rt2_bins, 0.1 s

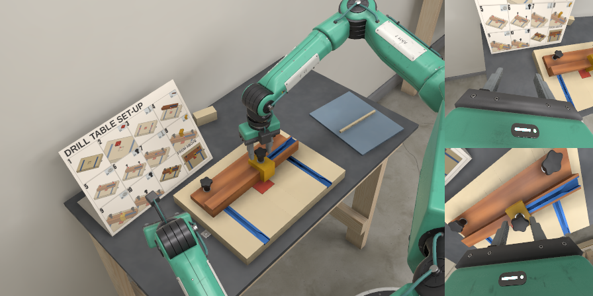R 586 -180 955, 0 -1 -100, -71 -70 0, 47. L 718 185 1019, 53 -52 -67, -71 -70 -2, 70. Base. Camera 251 758 2013, 31 -62 -72, -93 -37 -7

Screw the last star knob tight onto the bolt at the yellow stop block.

0 128 128 128 128 129 173 147 128 128 128 128 128 128 93 128 128 128
